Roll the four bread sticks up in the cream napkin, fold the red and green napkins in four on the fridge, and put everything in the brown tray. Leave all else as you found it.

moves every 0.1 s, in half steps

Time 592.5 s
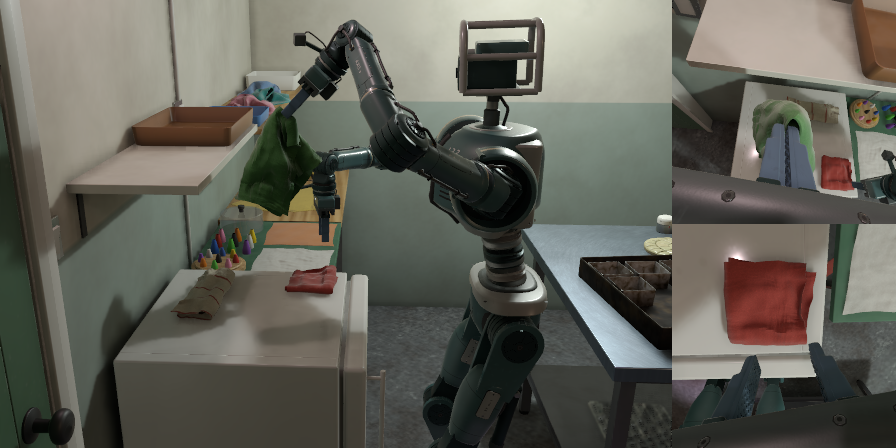C519 R492659695500600500487500599050e540611752 L474558608433573513519500598002e529558540

L515576511497506485500e496526486
L510574511497506485500e497522489
L508572510496506486500
L505572507496506484500
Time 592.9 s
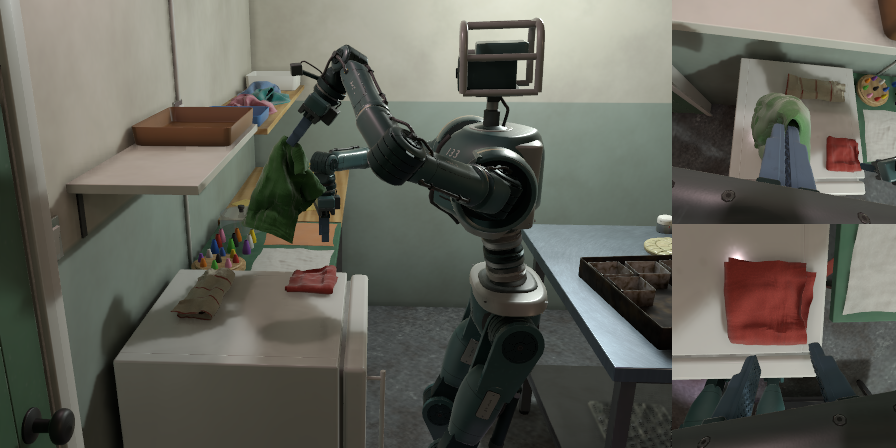C519 R492659695500600500487500599050e540611752 L476574610442580514523500597002e527564538

L502570508496506484500
L502570508496506484500
L500566507496504486500
L499552506497504489500
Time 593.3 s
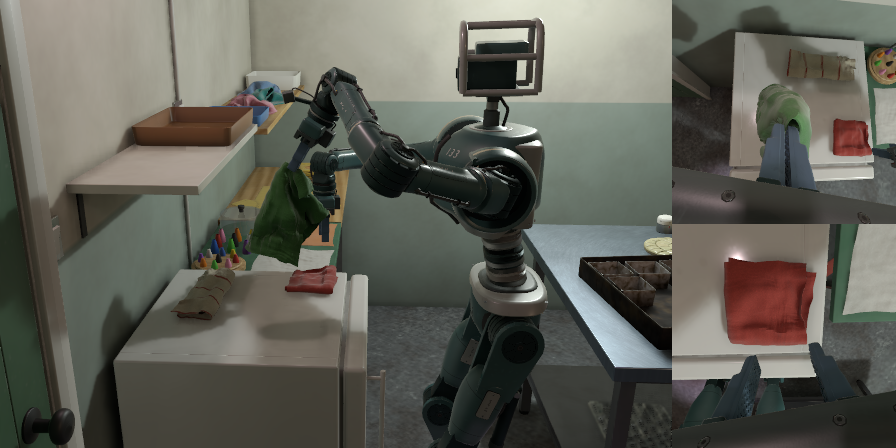C519 R492659695500600500487500599050e540611752 L476589611452587513526500597002e525569538

L498536503498502492500
L499518502
L500506500
hold
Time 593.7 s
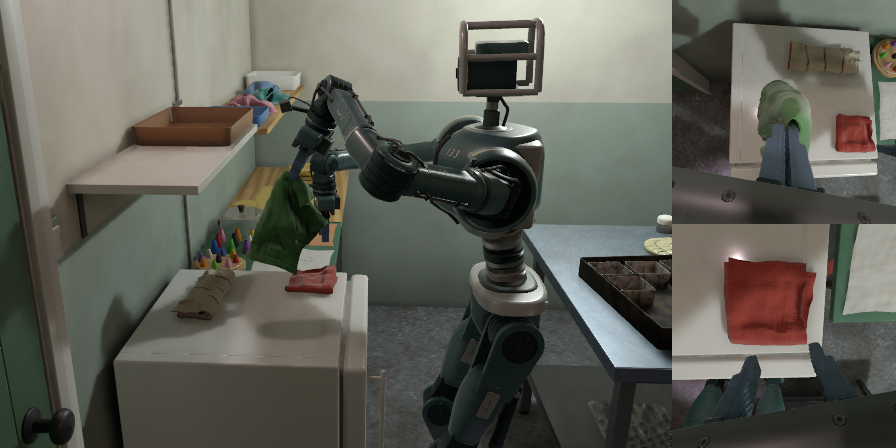C519 R492659695500600500487500599050e540611752 L476592612455588513527500596002e524571538

hold
hold
hold
hold
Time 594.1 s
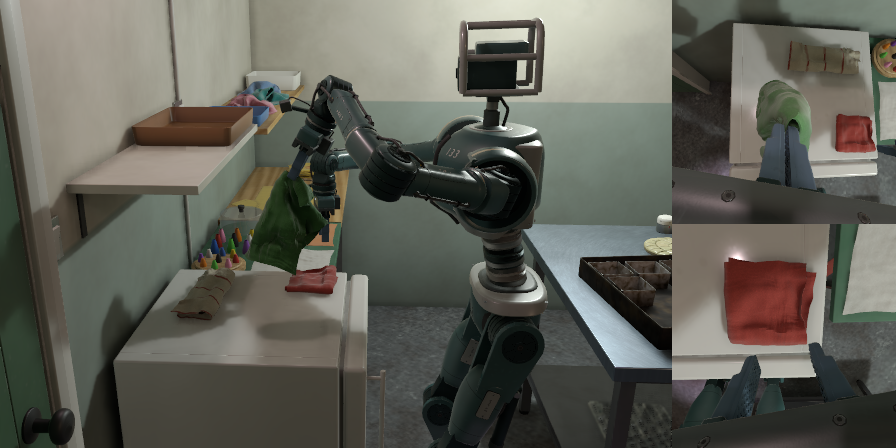C519 R492659695500600500487500599050e540611752 L476592612455588513527500596002e524571538

L500500500500502500500
hold
hold
hold
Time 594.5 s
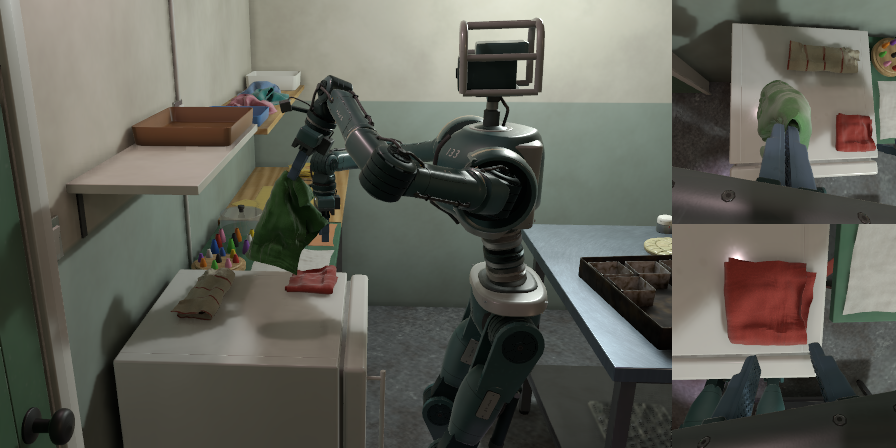C519 R492659695500600500487500599050e540611752 L476592612455588513528500596002e524572538

hold
hold
hold
hold
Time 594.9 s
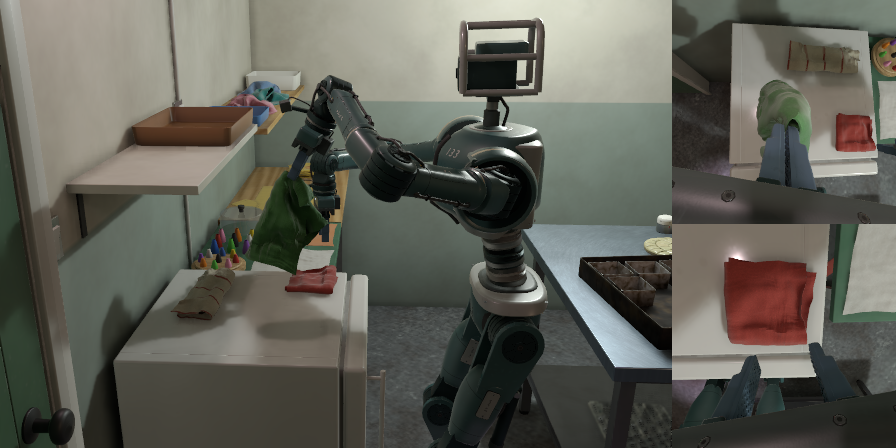C519 R492659695500600500487500599050e540611752 L476592612455588513528500596002e524572538

hold
hold
hold
hold
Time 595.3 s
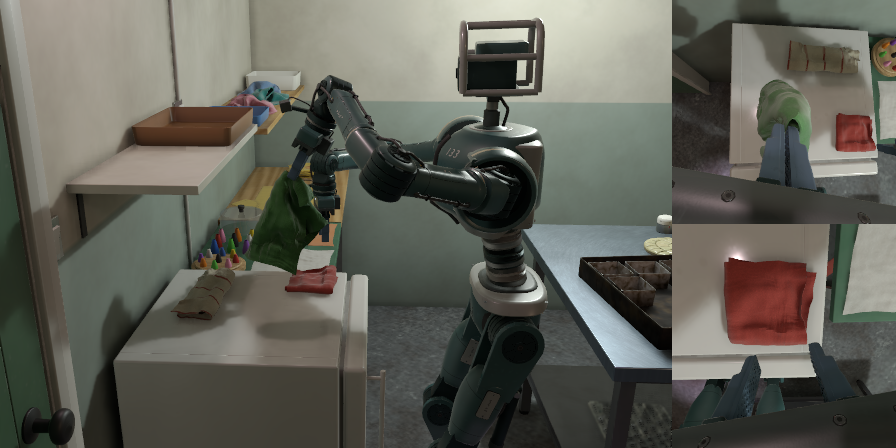C519 R492659695500600500487500599050e540611752 L476592612455588513528500596002e524572538

hold
hold
hold
R500496493497496505500
R502490485496490511504
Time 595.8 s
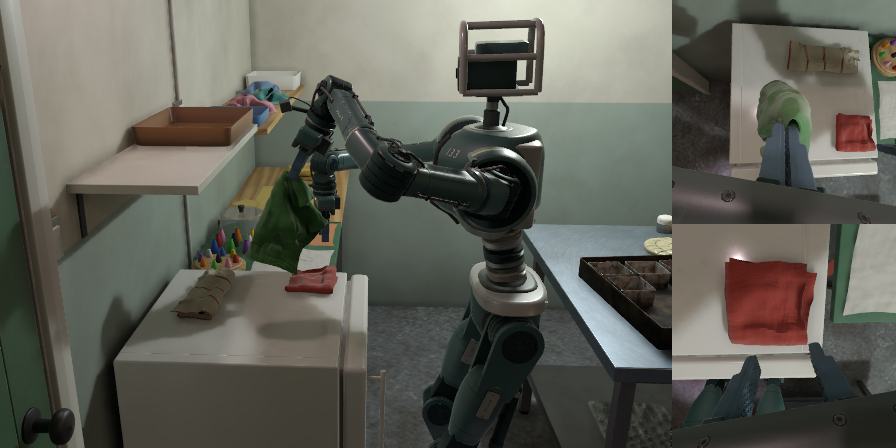C519 R492658695499600499486500599050e540611752 L476592612455588513528500596002e524572538

R504486477494484518500
R502482473491480523506
R501482470490480524500
R504482470490480524503
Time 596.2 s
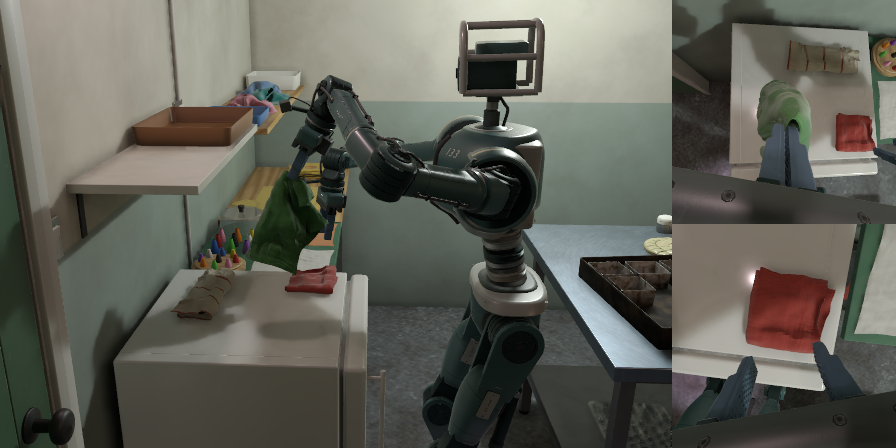C519 R492655689484598493473503596058e542611754 L476592612455588513528500596002e524572538

R504482470490478524500
R502482469490478524503
R502484469490480524500
R504484470490480524503
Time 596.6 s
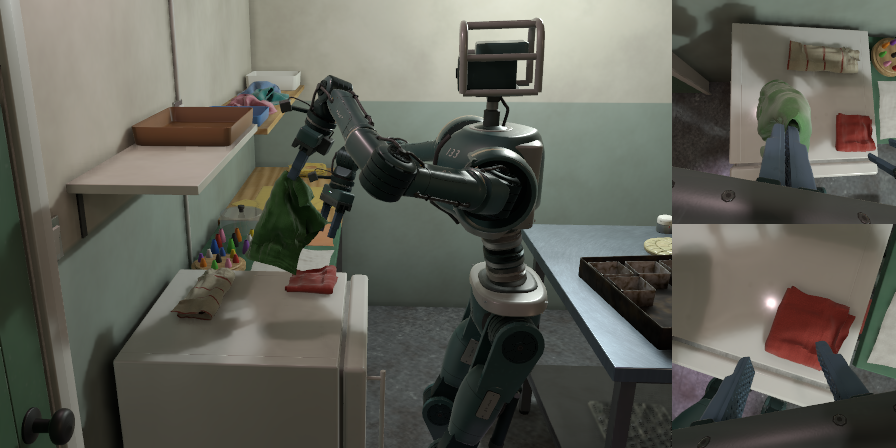C519 R493651683468593482457503590064e546611757 L476592612455588513528500596002e524572538

R505486468490480524500
R503486467489480523503
R503486467485478521500
R504486465483478520503e521500515
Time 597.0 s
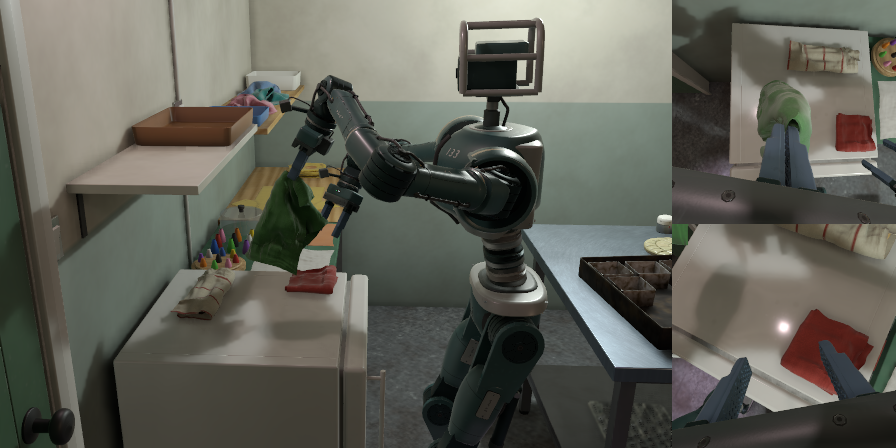C519 R493648676456584468443501582070e550613759 L476592612455588513528500596002e524572538

R506486466482480519500
R506486466480480518500
R506486466480480518500
R506486466480478518505
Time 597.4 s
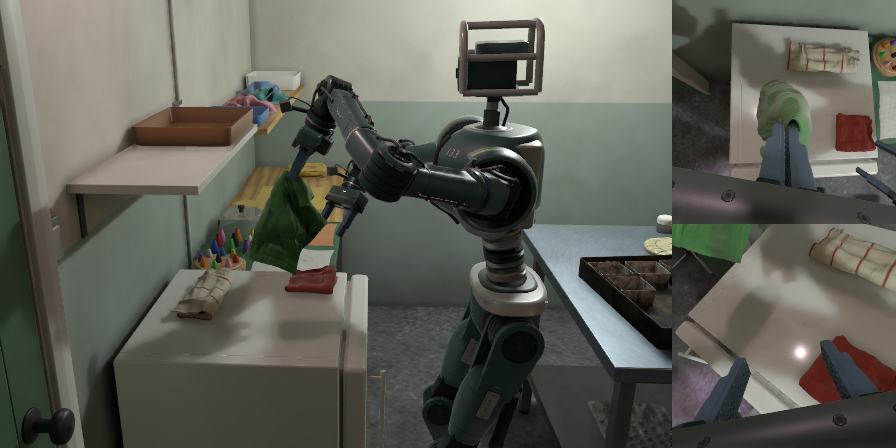C519 R494645668451572450431503572073e554614762 L476592612455588513528500596002e524572538

R505486468480478518500
R505488468480480518503
R508488467482480519500
R508490467483480518500
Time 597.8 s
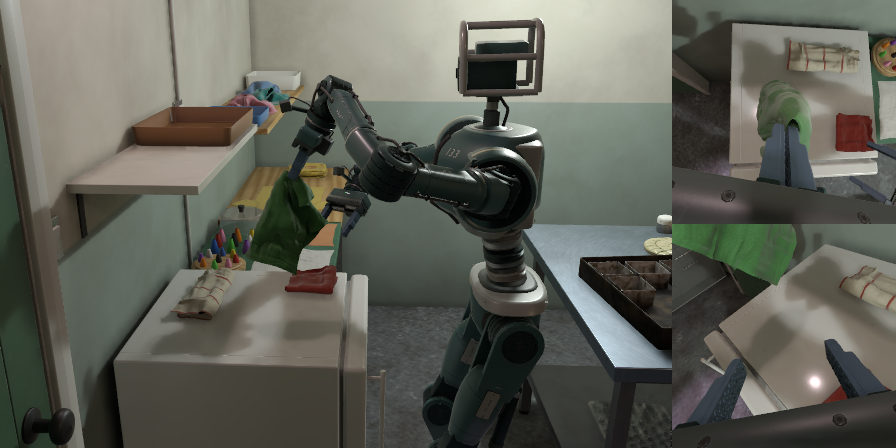C519 R496643661452557433420502560081e558616763 L476592612455588513528500596002e524572538

R505492475485484514500
R503494483489490510500
R502498492495496504500
hold
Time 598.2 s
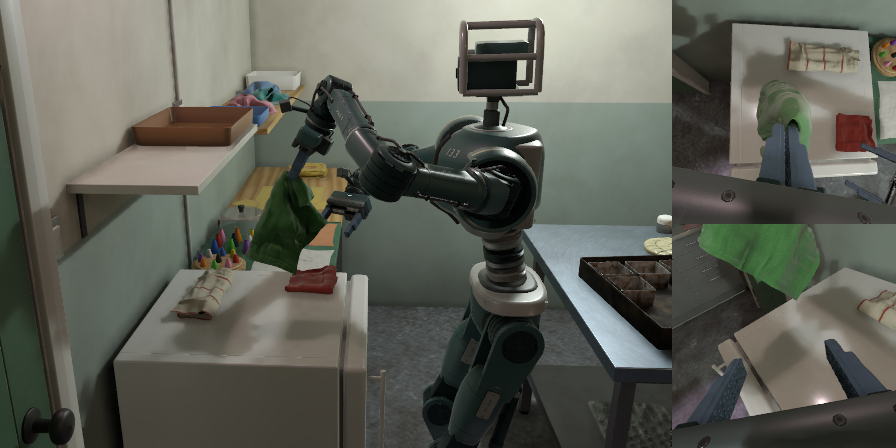C519 R496642657453547425415500553081e559617763 L476592612455588513528500596002e524572538

hold
hold
R500498500497502501500 L498496503500494500500
R500498500496506502500 L498492508500488500500
R503500499494510506500 L496490511499484502500
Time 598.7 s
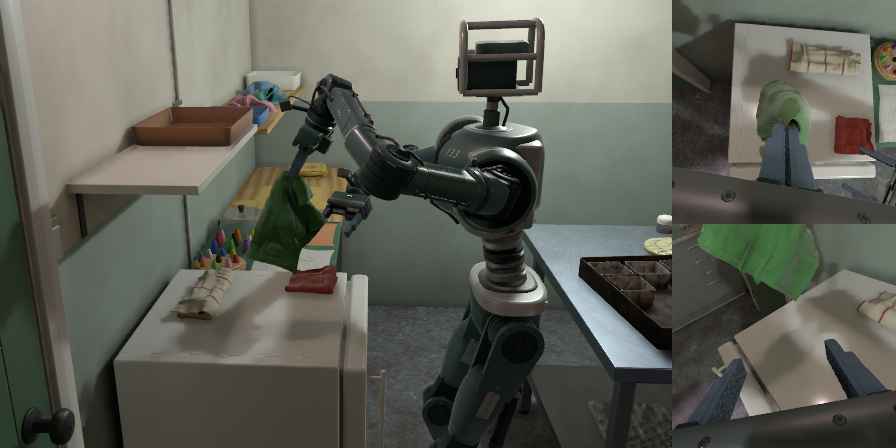C519 R496641657452546426416500555081e559618763 L475591612454588511523500597002e523571540

R503498499493512505500 L494488510501480503500e494478522
R501498498493512505500 L493486512501478503500
R499496497493512508497 L495484513501478503500
R499496497491514507500 L493486512499478502500
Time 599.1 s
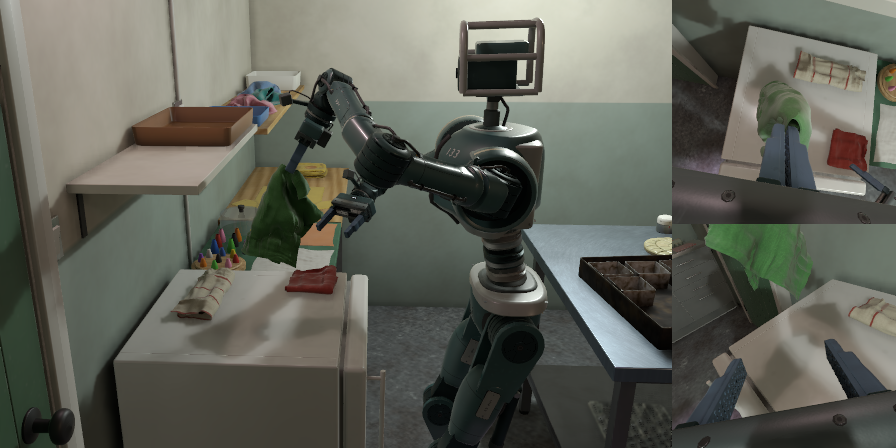C519 R497641656443540428421499562080e563624762 L474589615451587504508500600002e521566545

R499496497493514505500 L492486514499478502500
R499498497493514505500 L490486513499478502500
R497498498493514505500 L492486514501478503500
R498498496493512508500e513530486 L493486512501478503500
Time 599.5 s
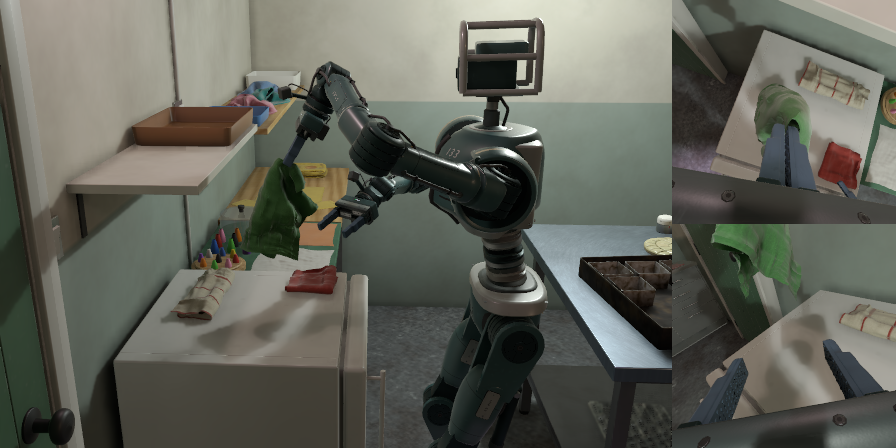C519 R497641656435534432428500570078e566632759 L472585618450587496491500600002e519563552

R498496496493512508500 L490486513499478502500e500472532
R496496495493514508497 L488486512499476502500e501470533
R496496495493514508500 L489486515501476503500e506468534
R497496494494514506500 L490486513501478503500e509466533
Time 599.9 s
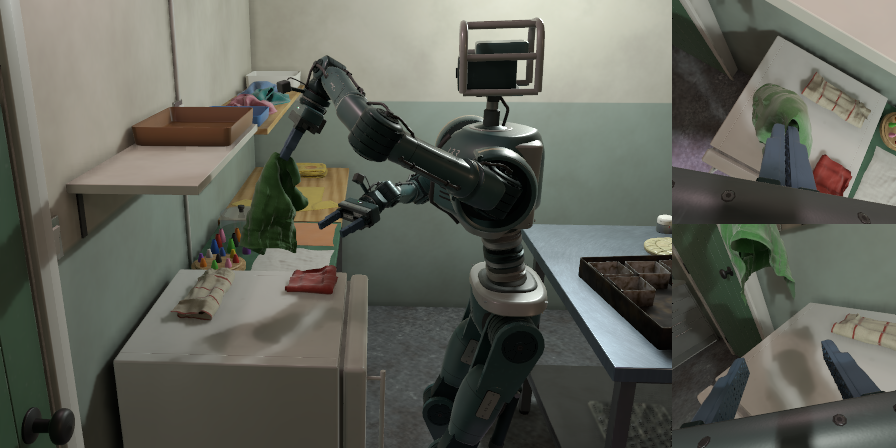C519 R496640655427526437435500576075e569640755 L470583621451586487474500597002e519557559

R496494491494514506500 L490484513499478502500e509464536
R495494488493514508500 L487486514499478502500e505472540
R495496488495514509497 L487486514499478502500e502482540
R495496488495512509500 L487486514499478502500e504480541
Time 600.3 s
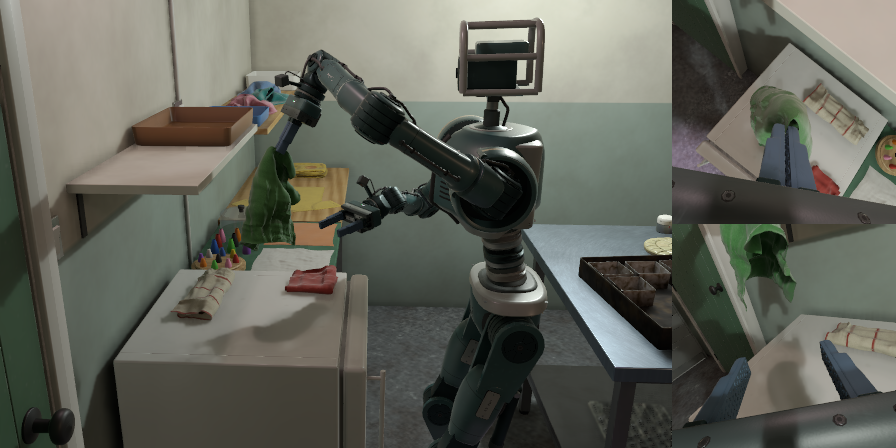C519 R495639652419520444443500582072e571649747 L468580623453585478459500591002e520551567

R495494488494512506500 L487486514499480502500e508476542
R497494489495510504500 L489488510501484503500e506482534
R498496492498508503500 L491492507501488503500e503492523
hold
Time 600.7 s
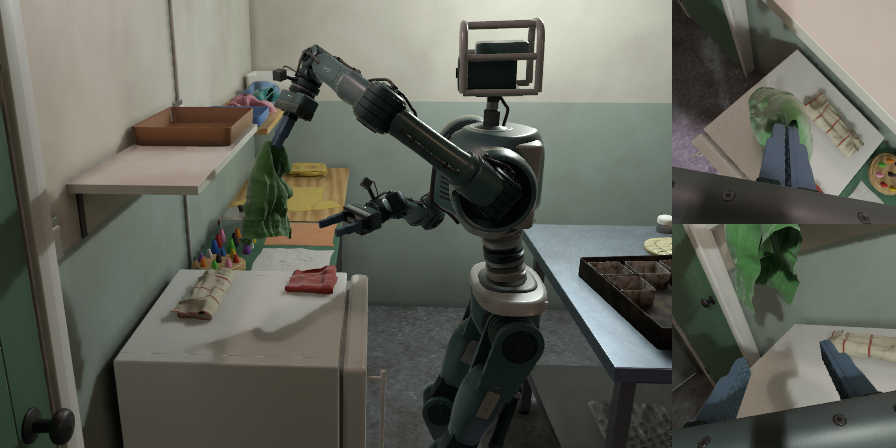C519 R494638650415515450449500586072e573655740 L465577626454585472448499585002e522547574

L499500502500498500500
hold
L500500500
hold
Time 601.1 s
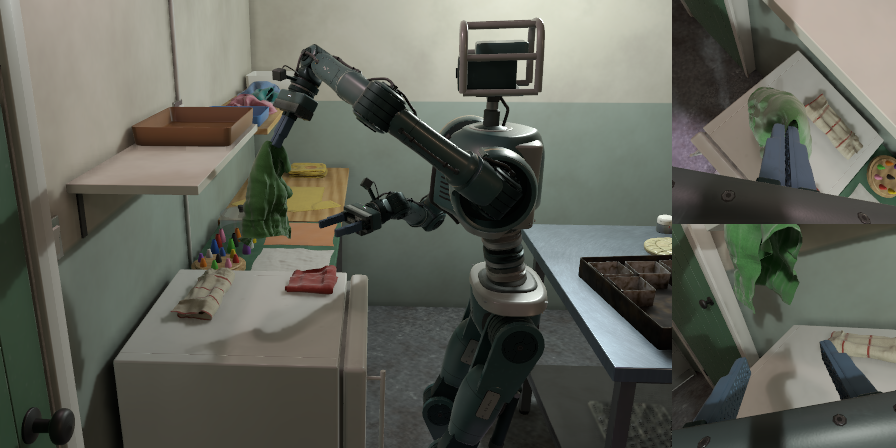C519 R494638650415515450450500586072e573656740 L465577626455585472447499585002e522547575

hold
hold
hold
hold
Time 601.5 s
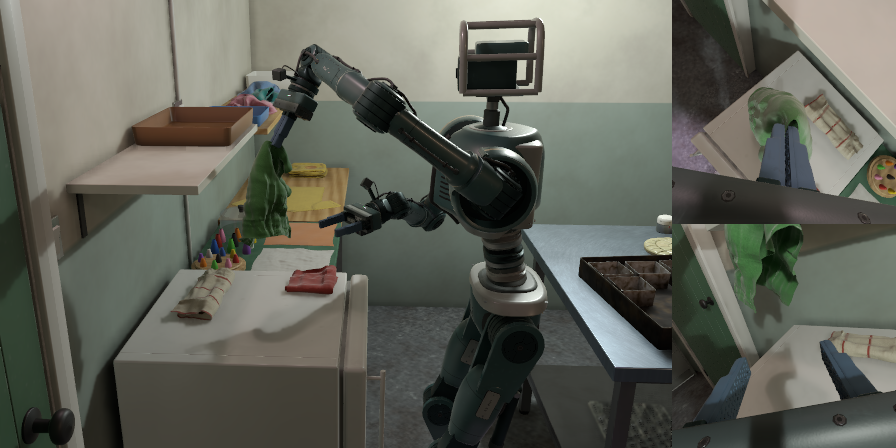C519 R494638650415515450449500586072e573656740 L465577626455585472447499585002e522547575

hold
hold
hold
hold
hold
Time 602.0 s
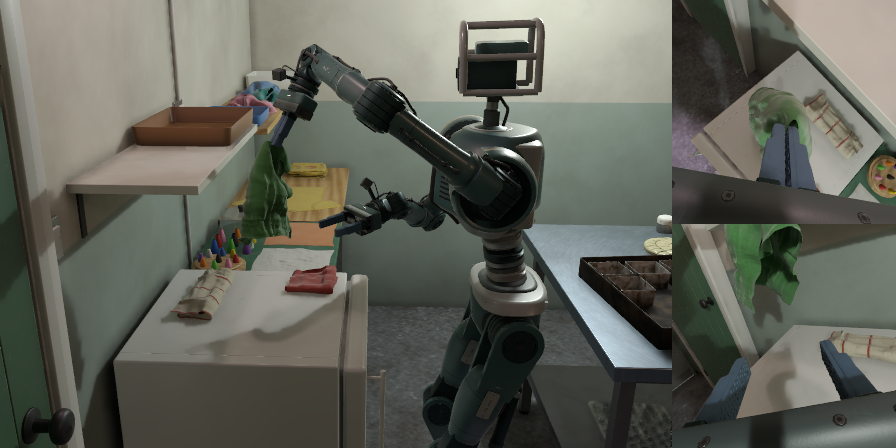C519 R494638650415515450449500586072e573656740 L465577626455585472447499585002e522547575

hold
hold
hold
R488500497499496502497
R474500496498492503500
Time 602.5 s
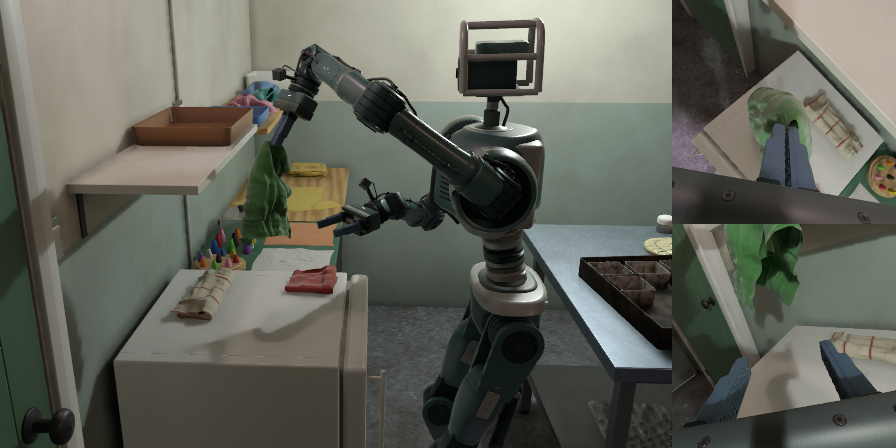C519 R493638649416514448448500585069e573655740 L465577626455585472447499585002e522547575

R463500497498490503495
R457500494498488503494
R454500492498486503500
R452502491498484503497
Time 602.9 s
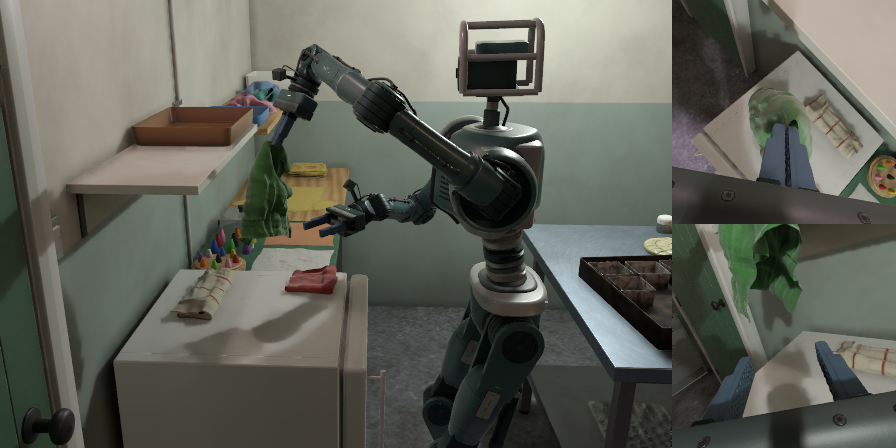C519 R483638648420511441440500580060e566651742 L465577626455585472447499585002e522547575

R453502489498484503500
R454500487498486503497
R454500487499488502500
R454502484497488501497
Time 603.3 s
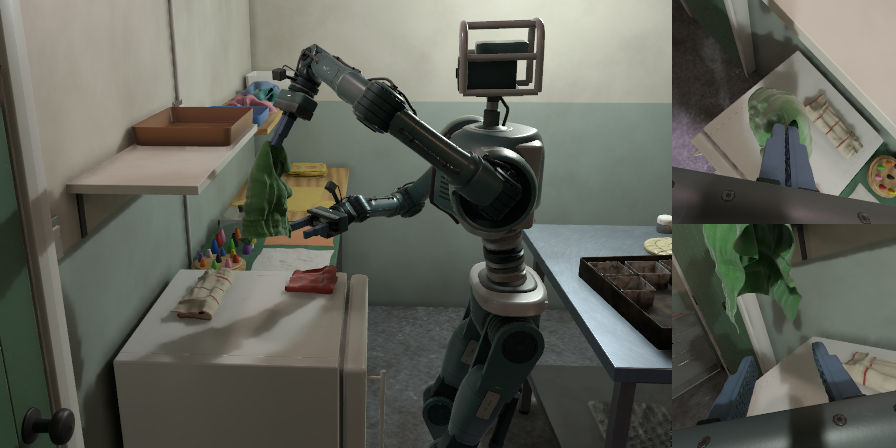C519 R473638646426508433433500574054e557646743 L465577626455585472447499585002e522547575

R455502483497488501500
R457502479499488502497
R456502476499488502500
R458502477499490502500
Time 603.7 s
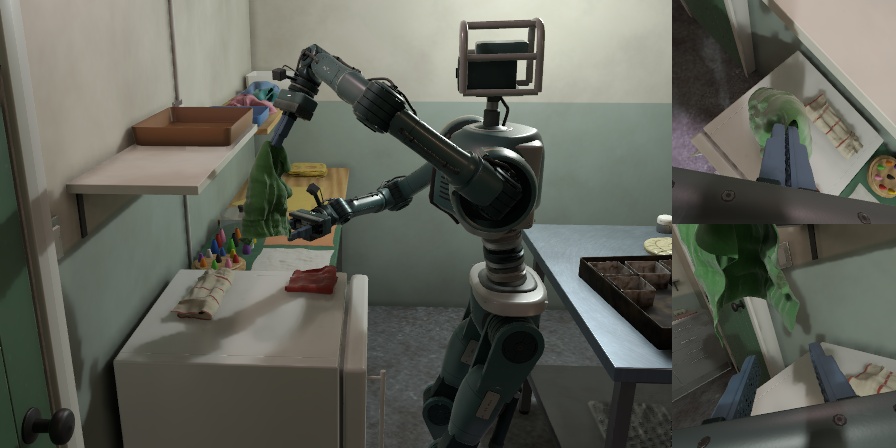C519 R463638641432506427427500568051e547640740 L465577626455585472447499585002e522547575

R466500483499492502500
R478500487499494502500
R488500493
hold
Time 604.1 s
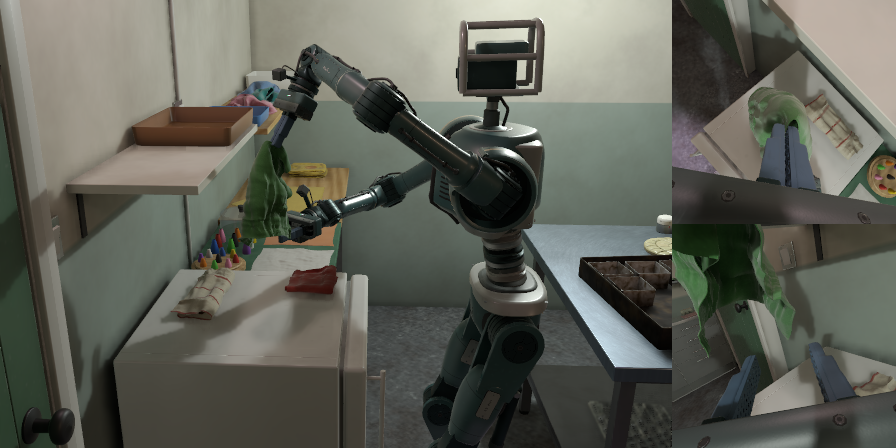C519 R459638639435505424424500565051e542636738 L465577626455585472447499585002e522547575

hold
hold
R492502493500498500497
R483502485500494500500
R474500478500490500500
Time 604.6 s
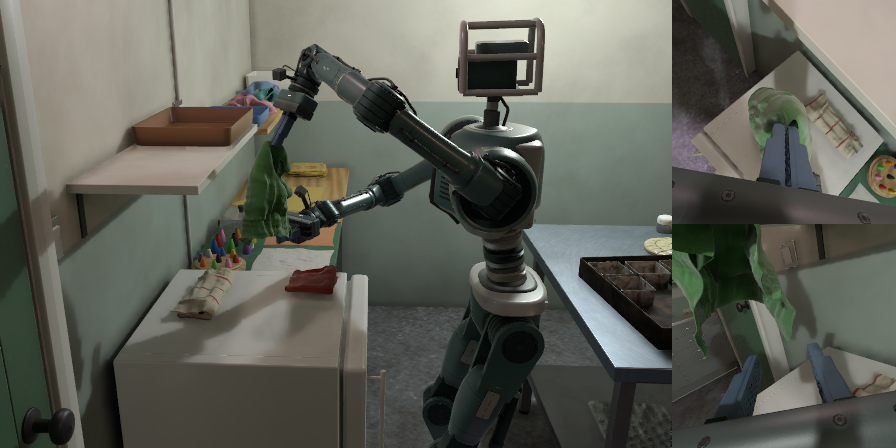C519 R457638637436505423423500564048e539635737 L465577626455585472447499585002e522547575

R471500471499490502497
R471500467499490502500
R472500465500490500500
R472500465500492500500
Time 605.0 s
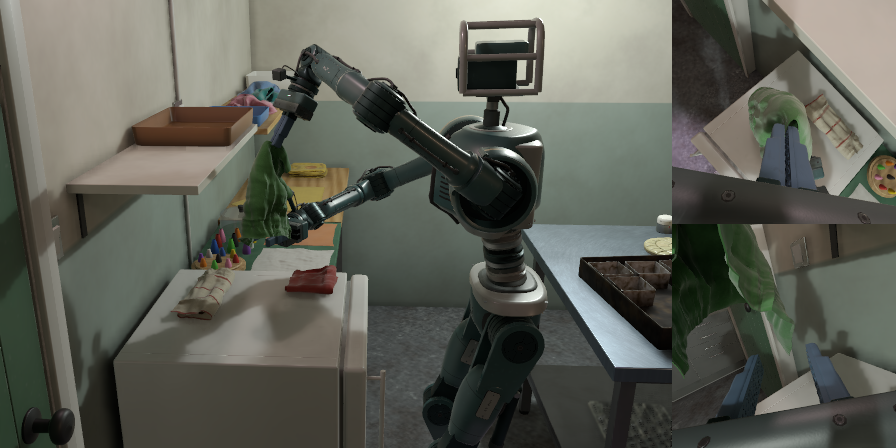C519 R451638631442504418418500558045e531628731 L465577626455585472447499585002e522547575

R475502464500492500497
R481502468500494500500
R487498479
R494500490
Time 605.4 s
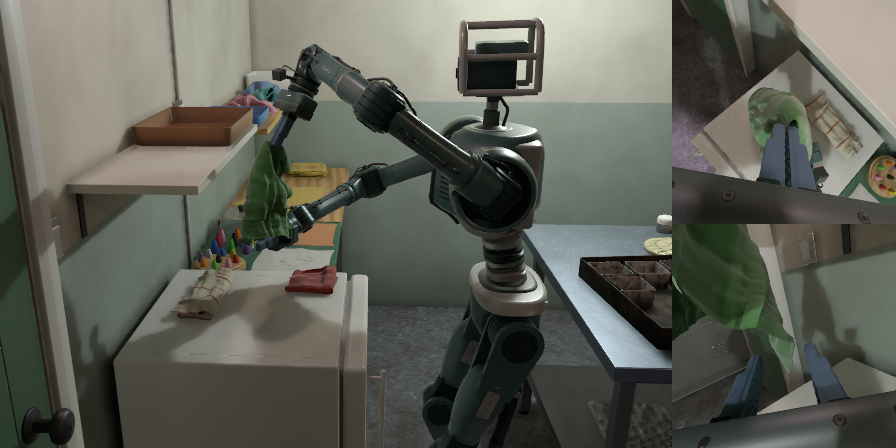C519 R446639624446504416416500554042e526625724 L465577626455585472447499585002e522547575

R498500499500500500500
hold
R500500500
R500498500500500500493
hold
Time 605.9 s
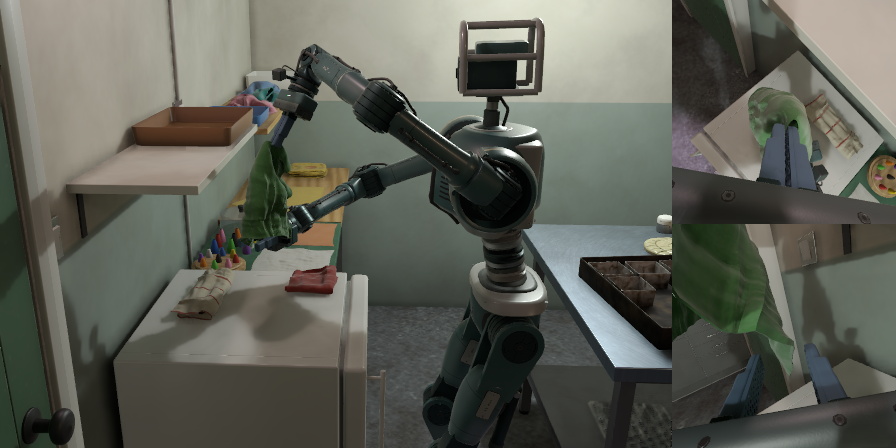C519 R446638624446504416416500554040e526625724 L465577626455585472447499585002e522547575

hold
hold
R500500500500500500493
hold
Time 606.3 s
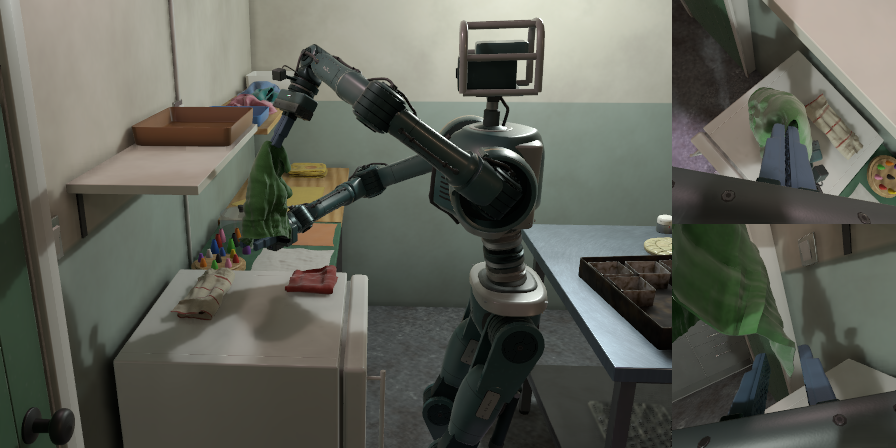C519 R446638624446504416416500554028e526625724 L465577626455585472447499585002e522547575

R500500500500500500493
hold
R498498499500500500493
hold
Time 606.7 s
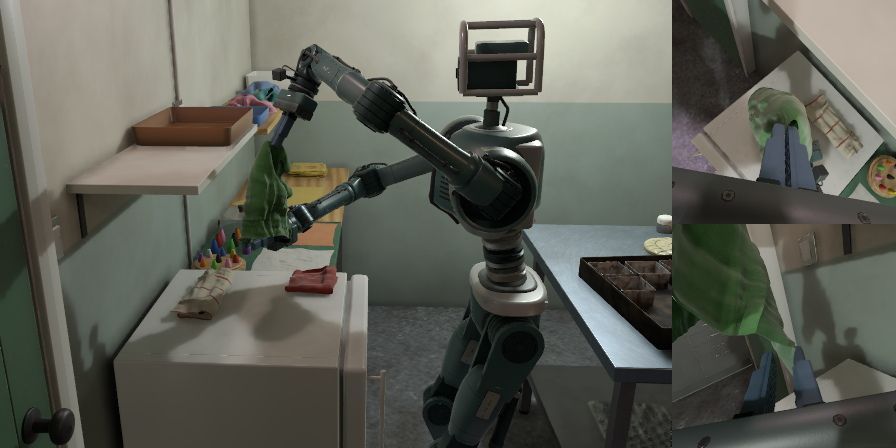C519 R446638624446504416416500554013e526624724 L465577626455585472447499585002e522547575

hold
R500500500
R500500500500500500494
hold
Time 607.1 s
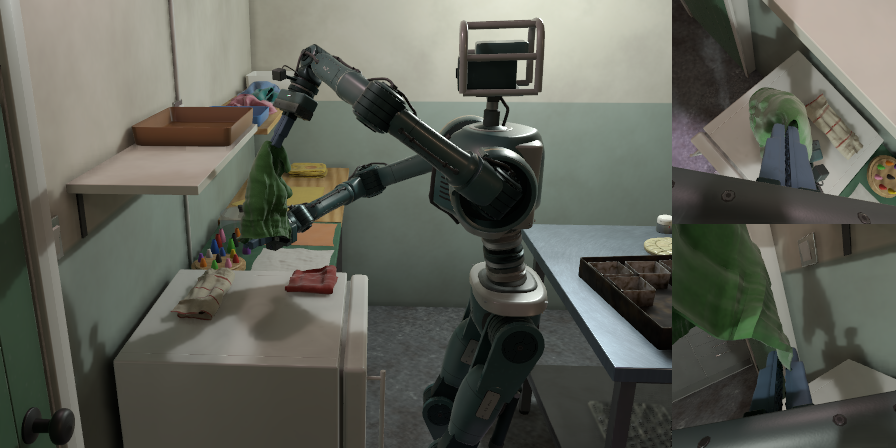C519 R446638624446504416416500554005e526624724 L465577626455585472447499585002e522547575

R499500502
R499500502500500500503
R500498500500500500495
hold
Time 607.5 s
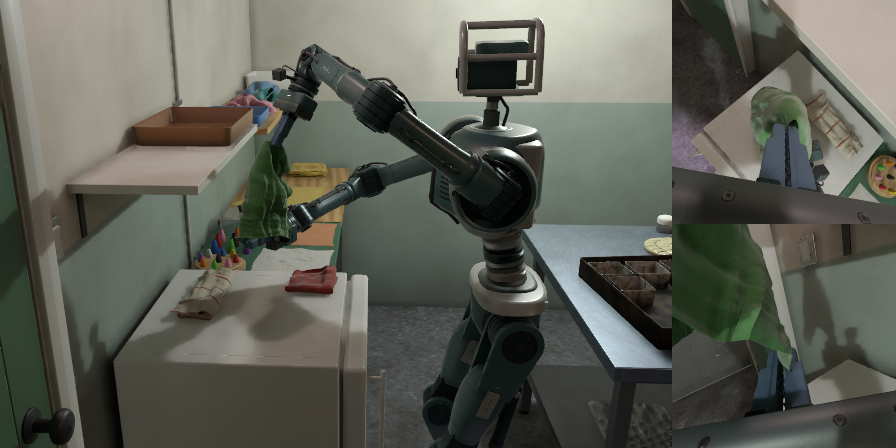C519 R446638624446504416416500554002e525624724 L465577626455585472447499585002e522547575

hold
hold
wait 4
R504496505505498496500 L503504488500504500500
R509492512511496493500 L505508475500508500500
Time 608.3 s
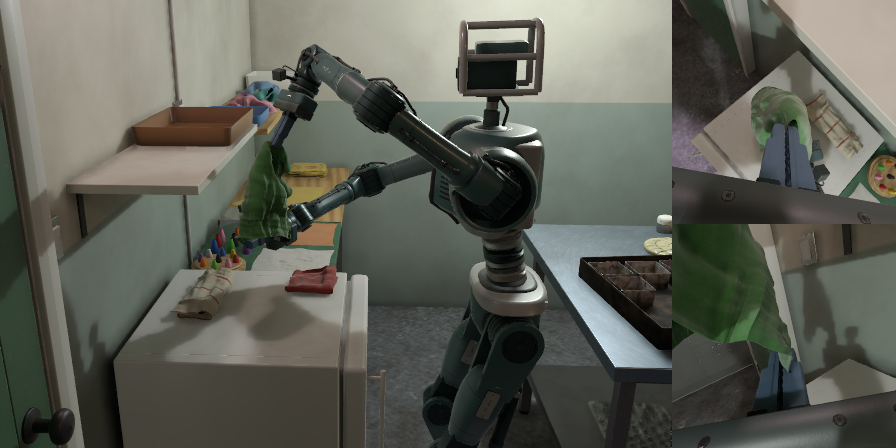C519 R446638624446505416416500554002e525623725 L465577625454585472448500585002e522547573

R515488518519496491500 L510512464500510500500
R521488519523494488500 L511516458499514502500
R524486523524494486500 L511520453499516502500
R521486524524494486500 L511520453499514502500
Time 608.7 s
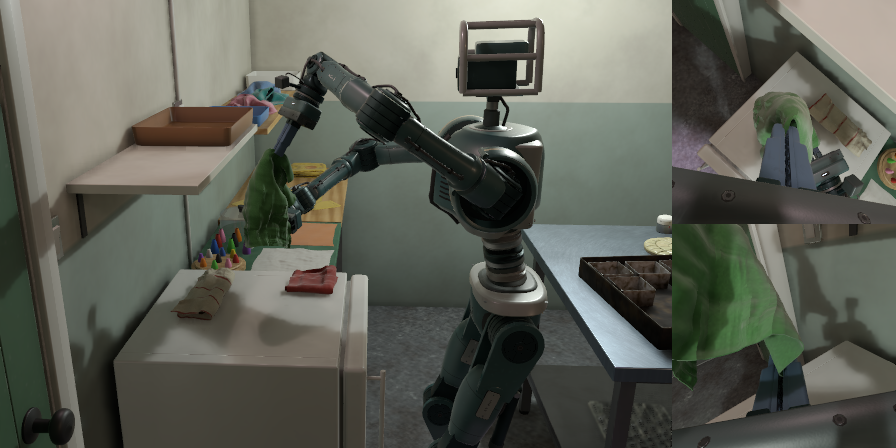C519 R450634629450522416414500551002e522603731 L467581616451584477457499590002e523550561

R522486522524494486500 L511522458499514502500
R522486522525494485500 L509522461499516502500
R523486520525494485500 L508522463500516500500e517516447
R521484519524494486500 L508524463500514500500e519514451
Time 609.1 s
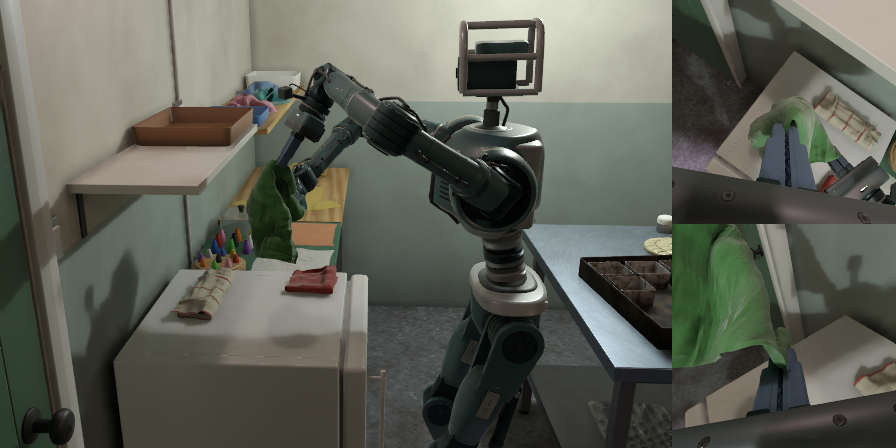C519 R454631633457541420412500548002e522576728 L469585608447583482467499594002e526554549

R521484519526494487500 L506526466499516502500
R521484519528494488500 L505528468499516502500
R522484518527494490500 L507530469499516502500
R524482519525492489500e530424446 L506532471499516502500
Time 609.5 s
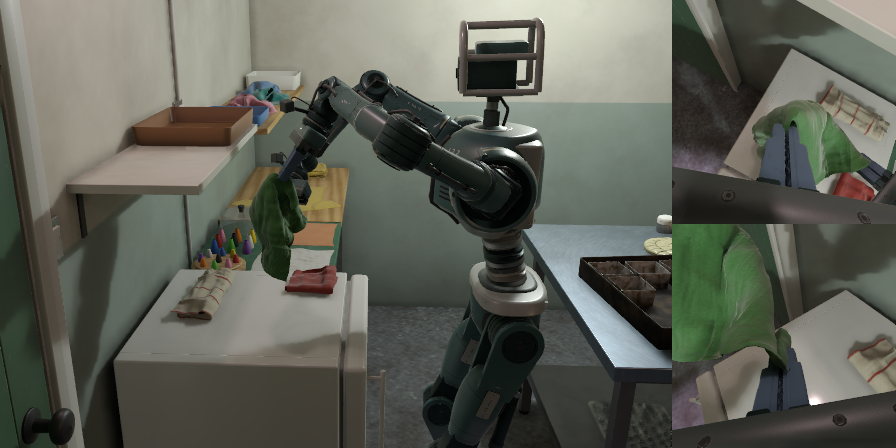C519 R459626637464558427410499544002e528554717 L471591600445582488479500598002e530559538

R525482517525492489500e527444462 L505534473499516502500
R525482517525494489500e523462476 L504536474500516500500
R523482516525494489500e522470483 L505536475500518500500
R523480516525494489500e521472480 L505536475501518503500
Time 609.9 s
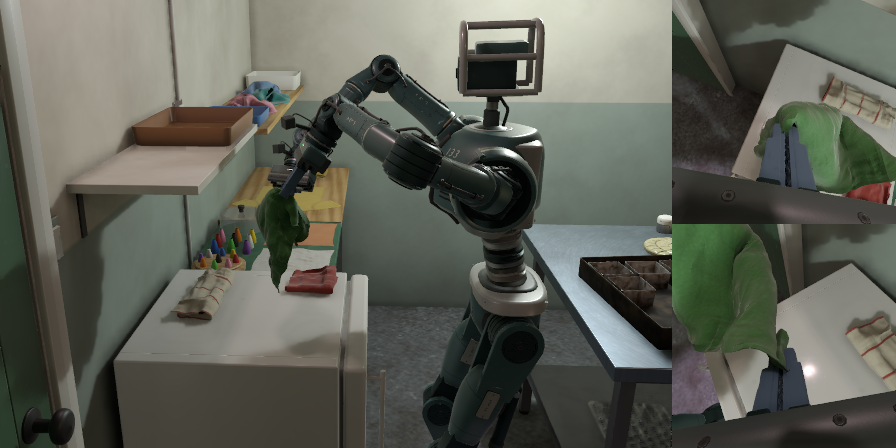C519 R465622641473573438408499539002e533544710 L472599595443582495491500600002e534565530

R521478512525494489500e517474475 L504534477501516503500
R520478509525494489500e514476471 L503534479499516502500
R518476508525492489500e515478467 L504534481499518502500
R517476507527492490500e513482466 L504534481501520503500
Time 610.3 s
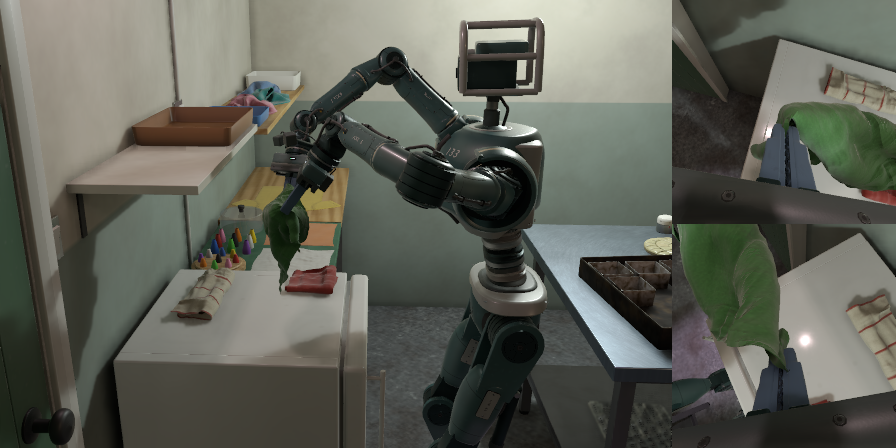C519 R469617643482585451406500534002e537539704 L472606590441581502504500600002e540571522

R514474504526492492500e509488468 L506530482502522504500
R514472504526492492500e506492474 L505530484501522505500
R514472504526492492500e503498476 L504528486501524505500
R512470503525492494500e500500477 L504528489500524504500
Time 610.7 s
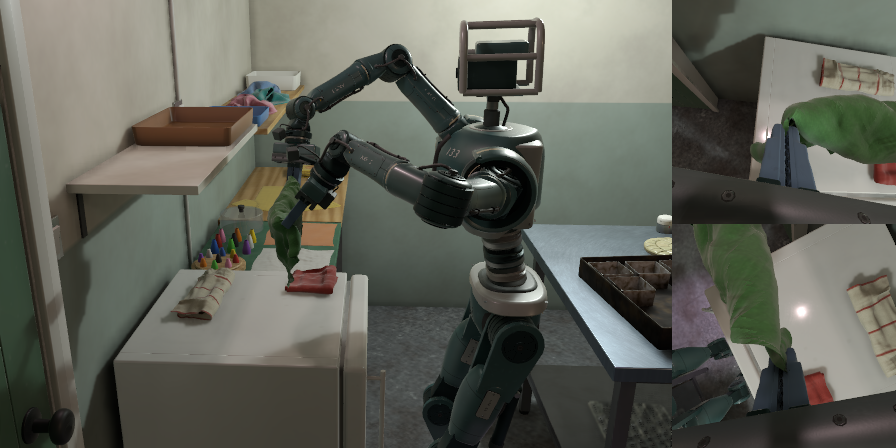C519 R472611644490594468404500529002e538537698 L473613587440579513521499598002e547578516

R510470503525492494500e497502477 L504530489500524504500
R510470503523490493500e494504478 L504528489501522505500
R507476504517492494500e494506483 L503522490502518504500
R505484503514496496500e495506488 L503516495501512503500
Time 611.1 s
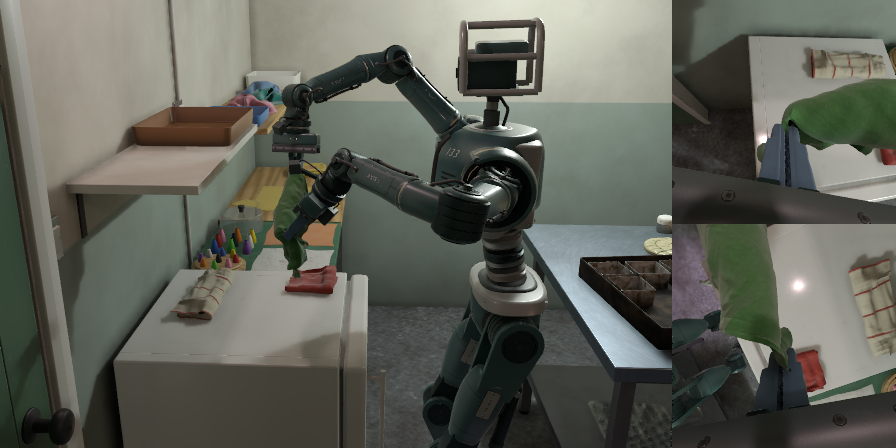C519 R474605644496599483403500523002e538537694 L474619584440577524536500593002e553583512

R503492502508498498500 L501508498500506500500
hold
hold
hold
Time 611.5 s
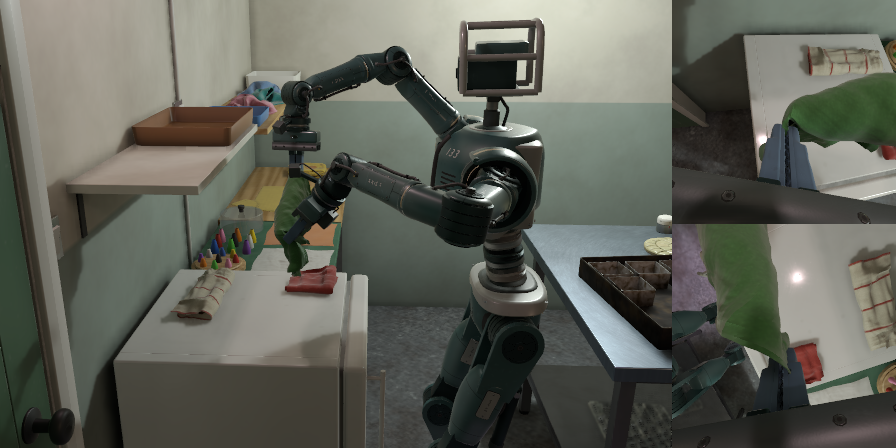C519 R475604645497599487402500522002e537538693 L474620584441577525539500592002e554584511

hold
hold
hold
hold
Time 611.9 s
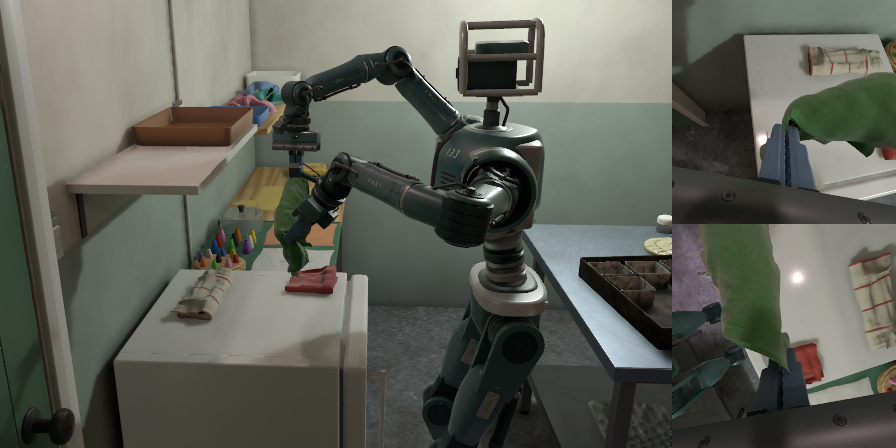C519 R475604645497599487402500522002e537538693 L474620584441577525539500592002e554584512

hold
hold
hold
hold
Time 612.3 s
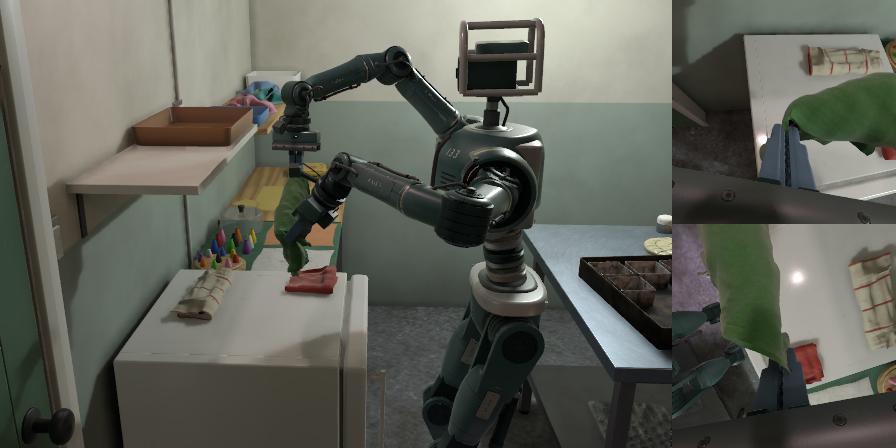C519 R475604645497599487402500522002e537538693 L474620584441577525539500592002e554584512

hold
hold
L500500500500500500510
L500500500500502500507
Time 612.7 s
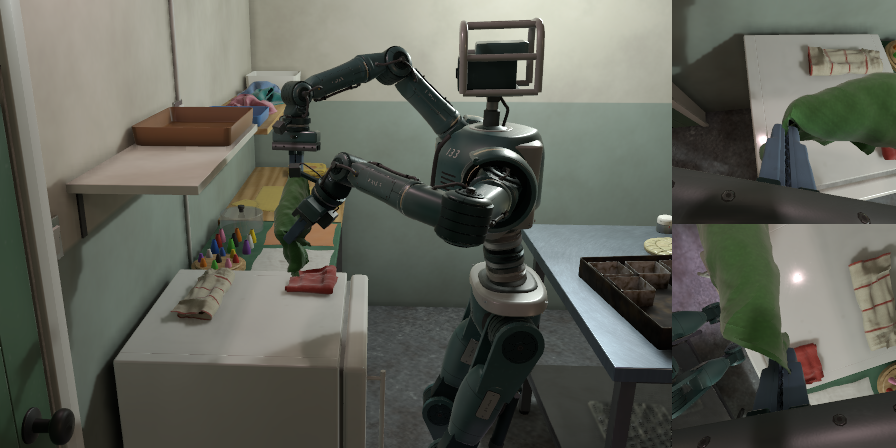C519 R475604645497599487402500522002e537538693 L474620584441577525539500592004e554584512

L501500498499502502519
L502500497501502503500
L502500497502504501526
L505500496502508504500
